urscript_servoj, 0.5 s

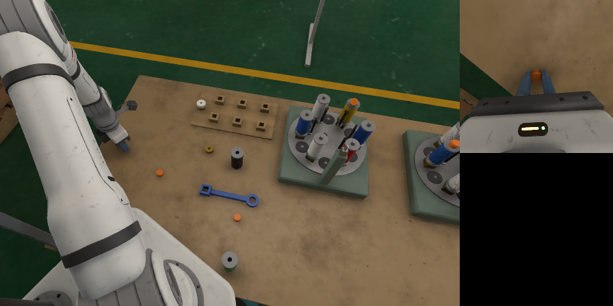R joints -63 57 100 0 23 72, 304 478 815, 0 0 -100, -15 -99 0, 22. Torso joints 611. Base. Camera 130 -116 1605, 40 31 -86, 60 -80 -1
servoj([-1.0990, 1.0027, 1.7390, -0.0024, 0.3990, 1.2480])
rq_move(205)
set_torso([0.611])
set_base([0.000, 0.000, 0.0000])

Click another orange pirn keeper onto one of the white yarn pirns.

servoj([-1.0990, 0.9852, 1.7470, -0.0024, 0.4083, 1.2481])
rq_move(255)
set_base([0.000, 0.000, 0.0002])
